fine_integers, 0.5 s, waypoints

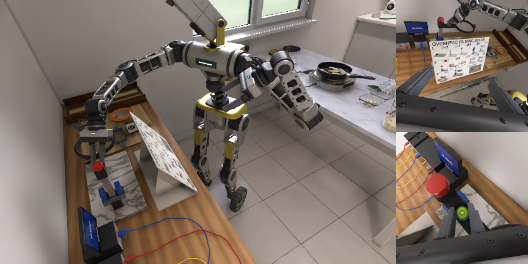R 693 -118 246, 50 34 -80, 55 -83 0, 24. L 326 237 446, 40 -70 -59, -84 -54 7, 110. Base. Camera 910 570 849, -60 -48 -64, -59 80 -5
69328,-11758,24574,-26911,-8093,-9053,2420,32555,23652,44645,21623,-11230,10372,11000,0,0,0

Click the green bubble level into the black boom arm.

69104,-11767,24175,-26920,-8224,-8938,0,32755,23661,44561,21629,-11220,10347,11000,9,9,2
